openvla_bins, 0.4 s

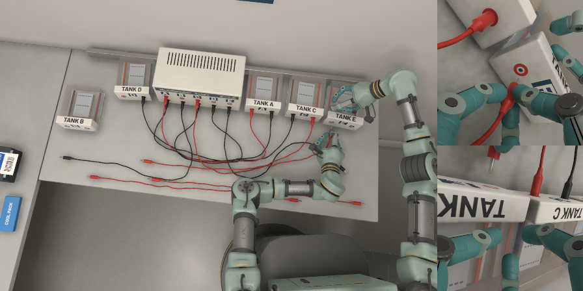R 432 -147 1228, -56 23 80, -73 -58 -35, 24, tips 0 -18 145, 18 11 147, -18 11 147. L 416 -38 1246, 21 -76 61, 9 -61 -79, 8, tips 0 11 146, 11 -6 146, -11 -6 146. Base. Camera 1242, 0 -25 -97

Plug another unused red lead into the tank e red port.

129 128 130 128 128 128 57 128 125 129 128 128 128 128 128 128 128 126 130 130 127 126 0 128 128 128 128 128 128 128 128 128 128 128 128
